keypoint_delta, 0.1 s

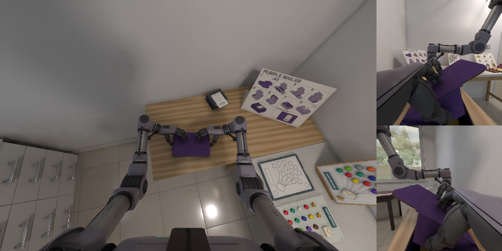R 94 744 178, -53 66 -53, -85 -39 36, 77, tips 15 1 124, 25 92 125, 5 94 125, -15 93 122, -37 89 109. L -56 742 180, 52 66 -54, -85 40 -33, 71, tips 14 -4 125, 24 -88 125, 5 -91 125, -14 -87 122, -36 -85 109. Base. Head 0 69. Camera 856, 0 93 36, 100 0 0

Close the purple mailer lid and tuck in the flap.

R503507496492499504501501503t501503500i500500500m500499500r500500500l499503498 L498508496505499502497503501t501498500i500500500m500503500r500501500l500500500 B500500500 E500500
